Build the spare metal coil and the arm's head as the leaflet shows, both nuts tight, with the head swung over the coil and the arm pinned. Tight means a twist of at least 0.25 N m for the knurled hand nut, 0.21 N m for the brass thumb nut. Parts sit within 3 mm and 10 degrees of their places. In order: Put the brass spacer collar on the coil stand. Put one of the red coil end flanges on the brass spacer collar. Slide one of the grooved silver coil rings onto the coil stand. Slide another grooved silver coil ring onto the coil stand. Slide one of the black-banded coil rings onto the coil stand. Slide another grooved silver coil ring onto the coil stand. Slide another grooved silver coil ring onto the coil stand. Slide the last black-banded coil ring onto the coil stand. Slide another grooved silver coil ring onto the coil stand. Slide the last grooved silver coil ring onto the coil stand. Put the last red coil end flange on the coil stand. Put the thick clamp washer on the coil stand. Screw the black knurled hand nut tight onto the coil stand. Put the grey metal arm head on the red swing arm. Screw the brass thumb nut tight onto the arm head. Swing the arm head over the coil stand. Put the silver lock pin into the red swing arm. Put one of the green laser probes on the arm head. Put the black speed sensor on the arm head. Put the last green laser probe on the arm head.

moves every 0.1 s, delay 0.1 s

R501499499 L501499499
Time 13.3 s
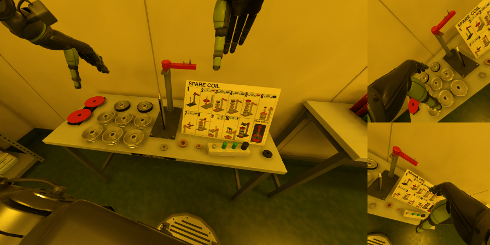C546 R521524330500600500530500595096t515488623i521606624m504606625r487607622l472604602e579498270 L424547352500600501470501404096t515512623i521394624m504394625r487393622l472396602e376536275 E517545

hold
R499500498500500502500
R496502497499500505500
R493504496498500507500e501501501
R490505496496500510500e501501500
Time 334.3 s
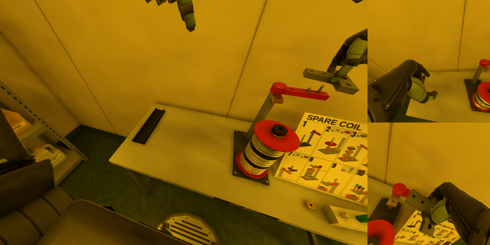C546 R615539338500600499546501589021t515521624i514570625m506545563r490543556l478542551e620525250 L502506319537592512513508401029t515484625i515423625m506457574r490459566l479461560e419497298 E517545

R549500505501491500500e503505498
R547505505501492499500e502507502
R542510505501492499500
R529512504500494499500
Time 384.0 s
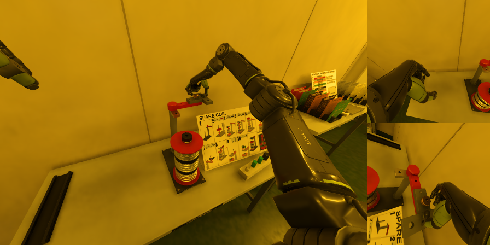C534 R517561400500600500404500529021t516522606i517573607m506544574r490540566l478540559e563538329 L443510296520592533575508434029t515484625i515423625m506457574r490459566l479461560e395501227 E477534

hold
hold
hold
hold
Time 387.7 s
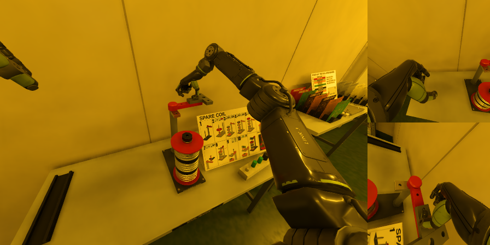C534 R504560396500600500404500529024t521520606i517573607m506544574r490540566l478540559e561538330 L443510297520592533575508434029t515484625i515423625m506457574r490459566l479461560e395501227 E477534

R507500483t495505499
R529499487t497502500
R537498500t500498501
R526498516
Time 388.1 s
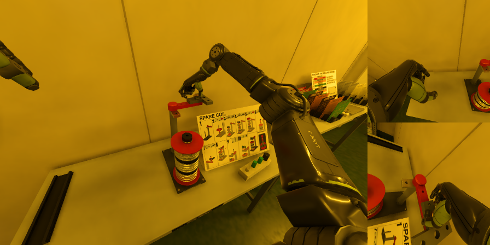C534 R513561393500600501404500529020t516524606i517573607m506544574r490540566l478540559e572540328 L444510296520592533575508434029t515484625i515423625m506457574r490459566l479461560e394501227 E477534

R512499526
R498499518
R486499503
R487498493
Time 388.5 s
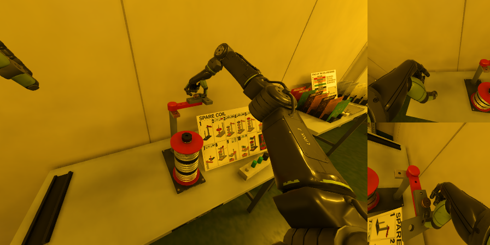C534 R514561400500600500404500529022t517521606i517573607m506544574r490540566l478540559e562538330 L443510296520592533575508434029t515484625i515423625m506457574r490459566l479461560e395501227 E477534

R492498489e509499498
R489498488
R485498490t503501500
R482498494
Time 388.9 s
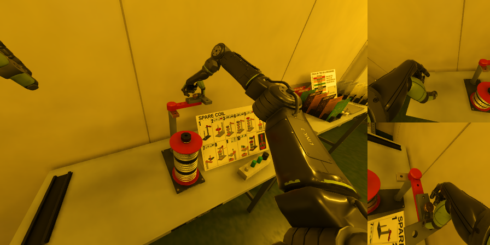C534 R511561397500600500404500529025t516519607i517573607m506544574r490540566l478540559e564538329 L443510296520592533575508434029t515484625i515423625m506457574r490459566l479461560e393501227 E477534

R479498499t502503499
R479499502t499505498
R484500503t496506497
R491500496t495506498
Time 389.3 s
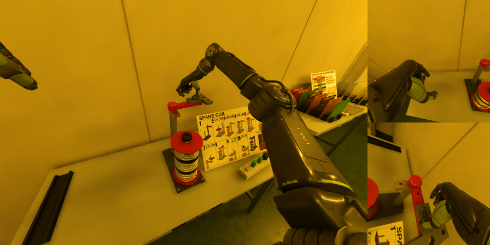C534 R505560397500600500404500529024t521519607i517573607m506544574r490540566l478540559e561538330 L443510297520592533575508434029t515484625i515423625m506457574r490459566l479461560e395501228 E477534

R497500485
R516500484t496505499
R535499491t498500500
R534498506t500498501
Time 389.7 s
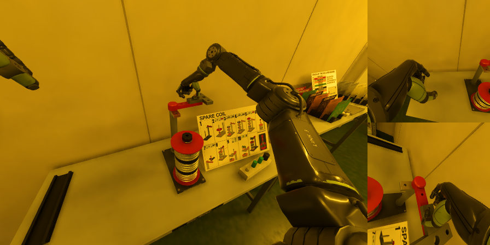C534 R511561392500600501404500529019t516525605i517573607m506544574r490540566l478540559e571540328 L444510296520592533575508434029t515484625i515423625m506457574r490459566l479461560e395501227 E477534

R520498522t501497501
R509499526
R502500514
hold
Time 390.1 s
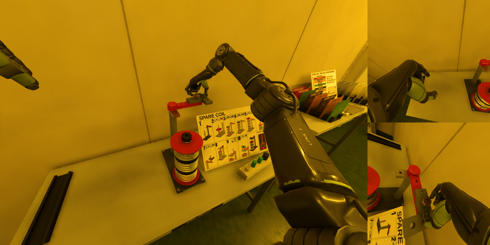C534 R517561400500600500404500529021t517522606i517573607m506544574r490540566l478540559e562538329 L443510297520592533575508434029t515484625i515423625m506457574r490459566l479461560e395501227 E477534

hold
hold
hold
R491499498
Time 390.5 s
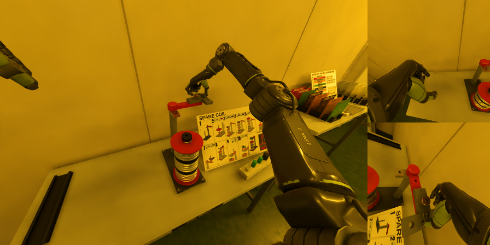C534 R517561400500600500404500529021t517522606i517573607m506544574r490540566l478540559e562538330 L444510296520592533575508434029t515484625i515423625m506457574r490459566l479461560e394501227 E477534

R484499496
R486499492
R491498489e510499498
R489498488
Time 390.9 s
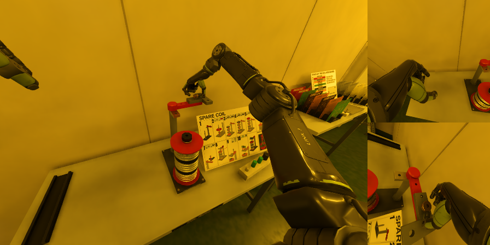C534 R513561398500600500404500529023t514520607i517573607m506544574r490540566l478540559e563538329 L443510296520592533575508434029t515484625i515423625m506457574r490459566l479461560e394501227 E477534

R485498490t503501500
R481498495t504502499
R479499499
R479500502t499506497
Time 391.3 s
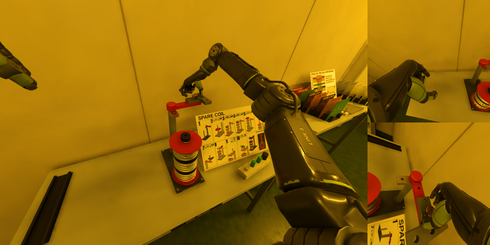C534 R507560396500600500404500529026t522518608i517573607m506544574r490540566l478540559e562538330 L443510296520592534575508434029t515484625i515423625m506457574r490459566l479461560e393501228 E477534

R485500503t496506498
R492500494t495505498
R500500484t495505499
R521499485t496504499
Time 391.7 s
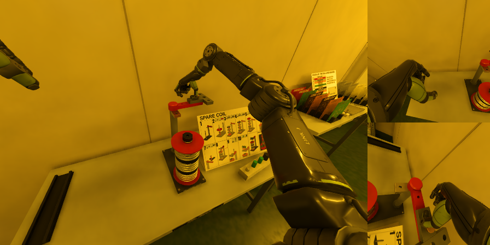C534 R504561393500600501404500529020t517523605i517573607m506544574r490540566l478540559e565538329 L443510297520592533575508434029t515484625i515423625m506457574r490459566l479461560e395501227 E477534

R538498493t499499501
R533498509t500497501
R518499524
R503499524
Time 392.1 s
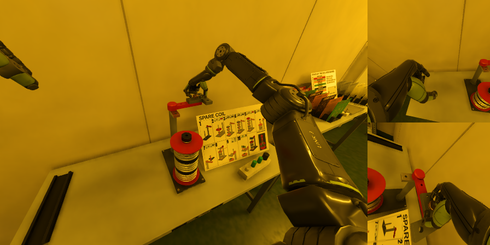C534 R516561397499600500404499529021t516522606i517573607m506544574r490540566l478540559e566539329 L443510296520592533575508434029t515484625i515423625m506457574r490459566l479461560e394501227 E477534

R490499509
R485498496
R490498490
R491498488t501501500e509499498
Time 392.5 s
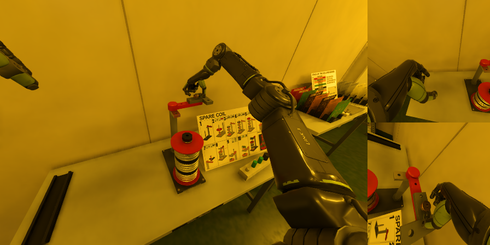C534 R513561399500600500404500529023t514520606i517573607m506544574r490540566l478540559e563538329 L444510296520592533575508434029t515484625i515423625m506457574r490459566l479461560e394501227 E477534

R487499490t503501500
R483498493
R480498496t504503499
R479499500t501505498
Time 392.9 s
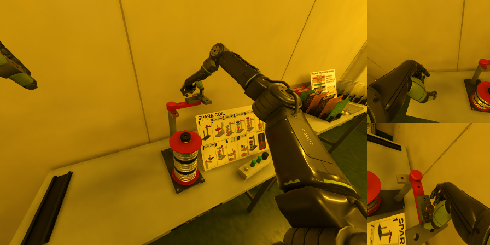C534 R510561396500600500404500529026t519517608i517573607m506544574r490540566l478540559e563538330 L443510296520592533575508434029t515484625i515423625m506457574r490459566l479461560e393501227 E477534

R481500503t497507497
R487500500t496506498
R493500489
R507500484t496505499
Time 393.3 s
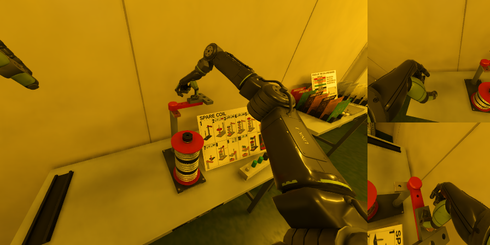C534 R504561395500600501404500529021t518522605i517573607m506544574r490540566l478540559e563538330 L443510297520592533575508434029t515484625i515423625m506457574r490459566l479461560e395501227 E477534

R529499487t497502500
R537498499t499498501
R527498516
R513499527
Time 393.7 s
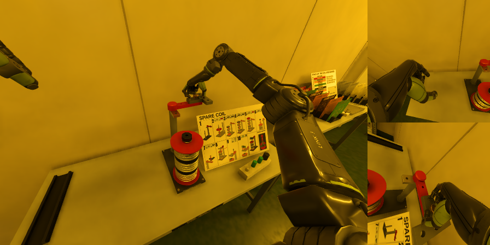C534 R515560395500600501404499529021t516523606i517573607m506544574r490540566l478540559e569539329 L443510296520592533575508434029t515484625i515423625m506457574r490459566l479461560e394501227 E477534

R497500518
R486499503t500499500
R487498493
R492498488e510499499
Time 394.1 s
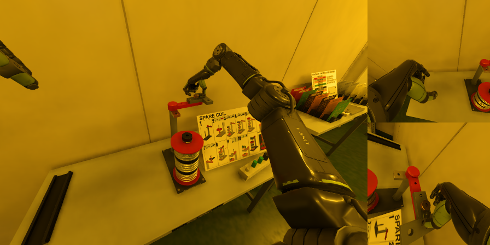C534 R514561399500600500404500529023t515520607i517573607m506544574r490540566l478540559e563538329 L443510296520592533575508434029t515484625i515423625m506457574r490459566l479461560e395501227 E477534

R490498488
R485498491t503501500
R482498495
R480498498t503504498
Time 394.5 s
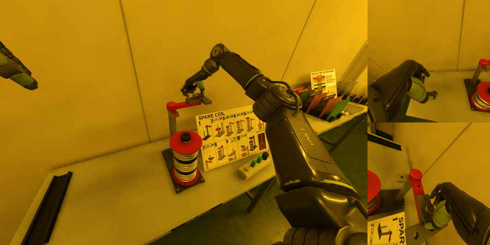C534 R510561397500600500404500529026t518517608i517573607m506544574r490540566l478540559e563538330 L443510296520592533575508434029t515484625i515423625m506457574r490459566l479461560e393501227 E477534

R479499501
R481500503t496507497
R489500496t495506498
R496500485
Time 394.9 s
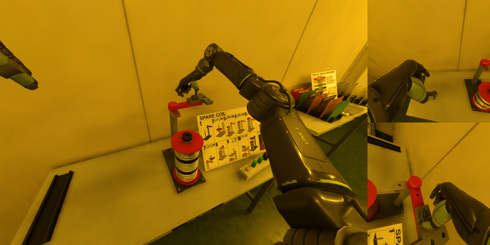C534 R504561396500600501404500529024t521520606i517573607m506544574r490540566l478540559e561538330 L443510297520592533575508434029t515484625i515423625m506457574r490459566l479461560e395501227 E477534

R516500484t496504499
R536499491t498500500
R535498506t500498501
R520498522t501497501
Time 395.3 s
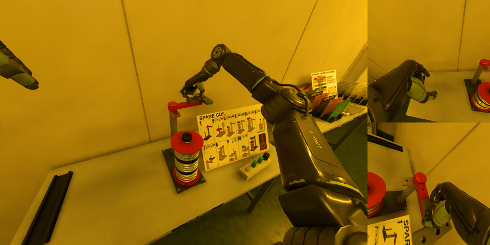C534 R514561394500600501404500529020t516524605i517573607m506544574r490540566l478540559e571540328 L444510296520592533575508434029t515484625i515423625m506457574r490459566l479461560e394501227 E477534

R508499526t501498501
R502499514
R500498503
hold
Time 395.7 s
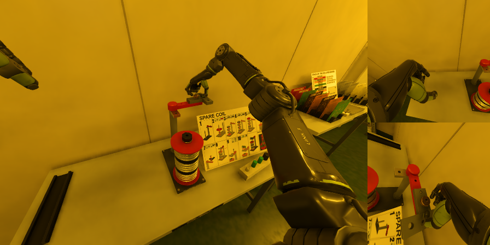C534 R517561400500600500404500529021t517522606i517573607m506544574r490540566l478540559e563538329 L443510296520592533575508434029t515484625i515423625m506457574r490459566l479461560e395501227 E477534

hold
hold
R491499497
R484499495
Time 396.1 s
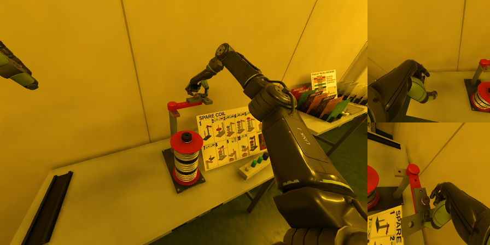C534 R516561400500600500404500529021t517522606i517573607m506544574r490540566l478540559e562538330 L443510296520592533575508434029t515484625i515423625m506457574r490459566l479461560e394501227 E477534

R486499491e504498500
R491499488
R489499488
R485498491t503501500
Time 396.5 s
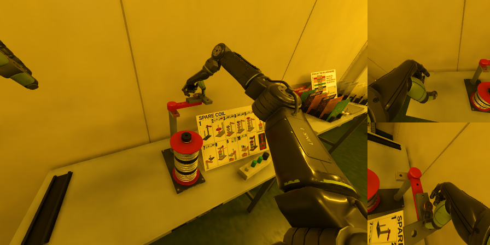C534 R512561397500600500404500529023t514520607i517573607m506544574r490540566l478540559e564538329 L443510296520592533575508434029t515484625i515423625m506457574r490459566l479461560e394501227 E477534

R481498495
R479499499t502504498
R480499503
R486500503t496506497
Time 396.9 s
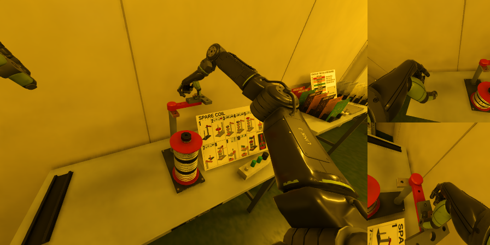C534 R506561397500600501404500529024t521519607i517573607m506544574r490540566l478540559e562538330 L443510296520592533575508434029t515484625i515423625m506457574r490459566l479461560e394501228 E477534

R492500494
R500500484t495505499
R521499485t496503500
R538498493t499499501
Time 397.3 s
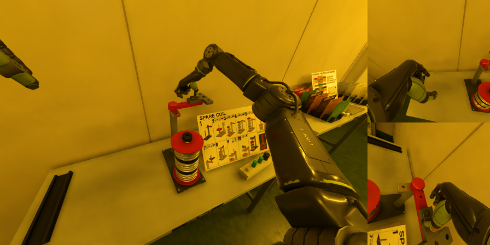C534 R507561392500600501404500529019t516524605i517573607m506544574r490540566l478540559e569539328 L443510296520592533575508434029t515484625i515423625m506457574r490459566l479461560e395501227 E477534

R532498509t500498501
R518499524
R503499524
R490499510t500499500
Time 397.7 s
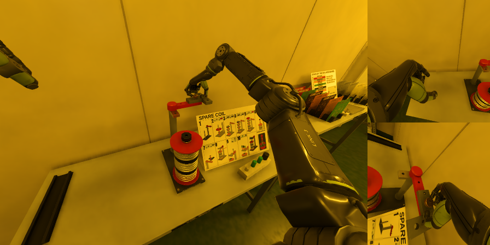C534 R516561400499600500404499529021t516522606i517573607m506544574r490540566l478540559e563538330 L443510297520592533575508434029t515484625i515423625m506457574r490459566l479461560e394501227 E477534

R485498496
R490498489
R491498488e509499499
R488498490t503501500
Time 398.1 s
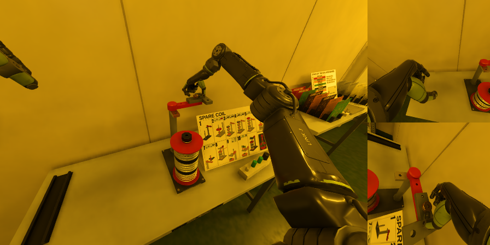C534 R512561398500600500404500529023t514520606i517573607m506544574r490540566l478540559e564538329 L444510296520592533575508434029t515484625i515423625m506457574r490459566l479461560e394501227 E477534

R483498492t504501500
R480499496t504503499
R479499500t502505498
R480500503t498507497
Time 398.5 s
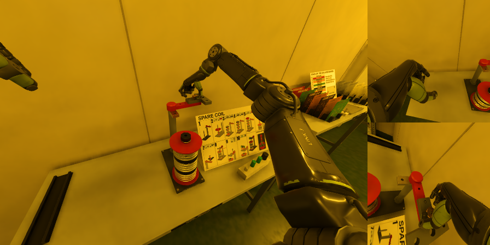C534 R507561397500600501404500529025t522518607i517573607m506544574r490540566l478540559e562538330 L443510296520592534575508434029t515484625i515423625m506457574r490459566l479461560e393502228 E477534

R487500500t496506498
R494500489t496505498
R508500483t496505499
R529499487t497502500
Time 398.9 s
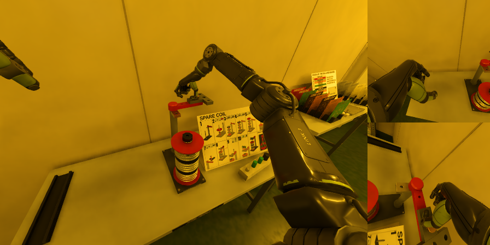C534 R505561393500600501404500529019t518524605i517573607m506544574r490540566l478540559e567539329 L443510297520592533575508434029t515484625i515423625m506457574r490459566l479461560e395501227 E477534

R537498499t499498501
R526498516
R512499527t500497501
R497500518
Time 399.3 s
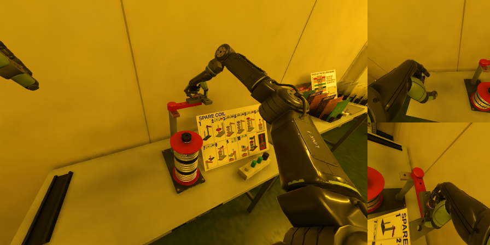C534 R516561399499600500404499529021t517522606i517573607m506544574r490540566l478540559e565539330 L443510296520592533575508434029t515484625i515423625m506457574r490459566l479461560e394501227 E477534

R486499503
R487498493
R492497488e509498498
R490498488
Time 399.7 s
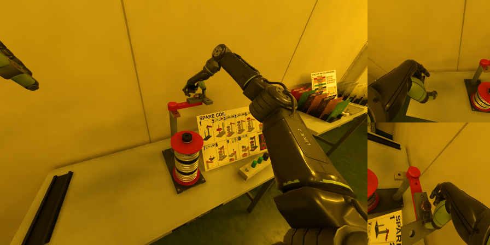C534 R513561398500600500404500529023t514520607i517573607m506544574r490540566l478540559e564538329 L444510296520592533575508434029t515484625i515423625m506457574r490459566l479461560e394501227 E477534

R486498491t503501499
R482498495t504502499
R479498498t503504498
R478499501
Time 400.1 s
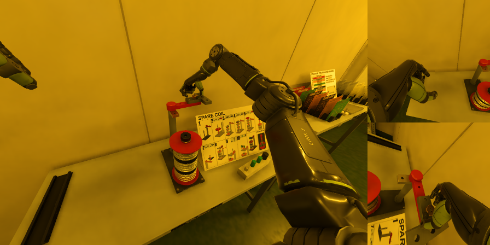C534 R508561396500600500404500529027t521516608i517573607m506544574r490540566l478540559e563538330 L443509296520592533575508434029t515484625i515423625m506457574r490459566l479461560e393501227 E477534

R480499503t497507497
R487500496t495507497
R495500485t495506498
R516500484t496504499
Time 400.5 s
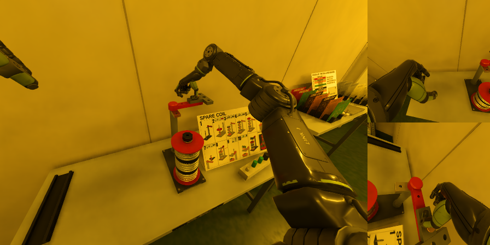C534 R504561394500600501404500529020t518524605i517573607m506544574r490540566l478540559e565538329 L443510297520592533575508434029t515484625i515423625m506457574r490459566l479461560e395501227 E477534

R537498491t498499501
R534498505t500497502
R517499517
R504499515
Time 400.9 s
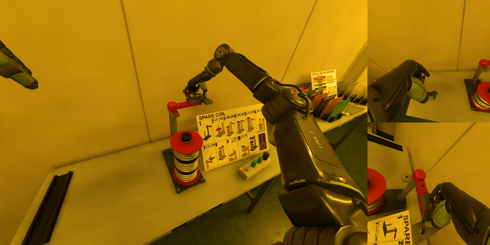C534 R515561396499600501404499529021t517522606i517573607m506544574r490540566l478540559e569539329 L443509296520592533575508434029t515484625i515423625m506457574r490459566l479461560e394501227 E477534

R499499505t500499500
hold
hold
R501498498500500500500
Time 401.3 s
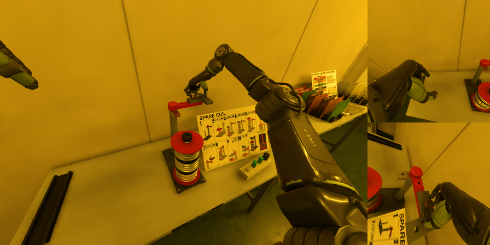C534 R516561397500600500404500529022t517522606i517573607m506544574r490540566l478540559e568539329 L443510296520592533575508434029t515484625i515423625m506457574r490459566l479461560e395501227 E477534

hold
Rt500505500i500495500
R499498499
hold
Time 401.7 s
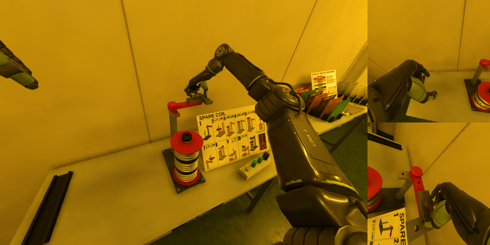C534 R516561397500600500404500529017t517525606i517569607m506544574r490540566l478540559e567539329 L443510296520592533575508434029t515484625i515423625m506457574r490459566l479461560e395501227 E477534

Ri501495500
R500498498500503500500i501495500
R500499498500510500500t501501500
R501499498500516500500t501503500i500501500e518498495
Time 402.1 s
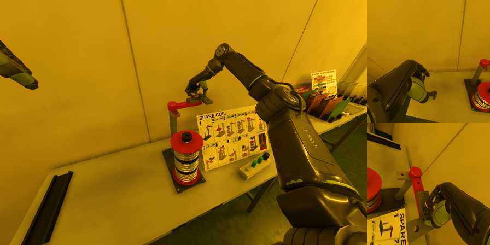C534 R516561397500600500406500535013t517527606i518565608m506544574r490540566l478540559e569539328 L443510296520592533575508434029t515484625i515423625m506457574r490459566l479461560e395501227 E477534

R502499498500518500500t500501499i500498499
R501499498500518500500t501509496i502490495m500500498r500500498l501500498
R500499499500518500500t501516493i503481490m500500497r500500497
R501499499500519500500t502519491i504479488m500500497l501500497
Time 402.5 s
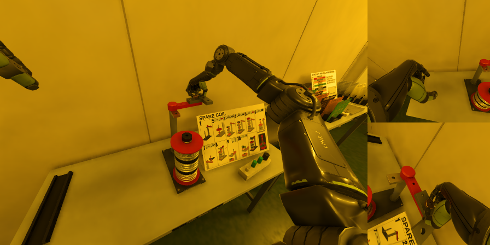C534 R516561397501600499420501559011t516528605i517565607m506544573r490540564l479540558e576538326 L443510296520592533575508434029t515484625i515423625m506457574r490459566l479461560e394501227 E477534

R501498499500519500500t503519492i504480489m500500497r500500497
R501498499500519500500t505520491m500500497r500500497l500500498
R501499499500519501500i504479489m500500497l500500498e506493495
R501499499501519501500m500500497r500500497l500500498
